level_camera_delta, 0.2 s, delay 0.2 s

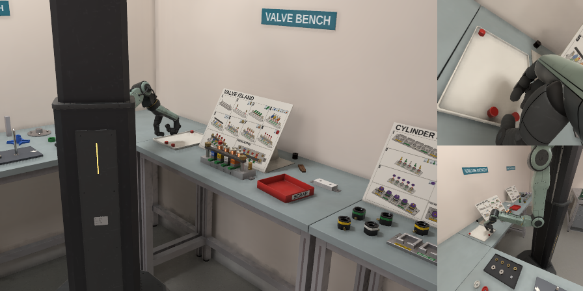R -223 620 2016, 0 100 0, 90 0 43, 14, tips 22 33 129, 23 80 130, 8 52 89, -13 49 80. Base. Camera 666, 1 31 95, 100 -3 0

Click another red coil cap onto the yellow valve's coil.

R499508505500500500500t500499500i500500500m500500500r500500500 B500500500
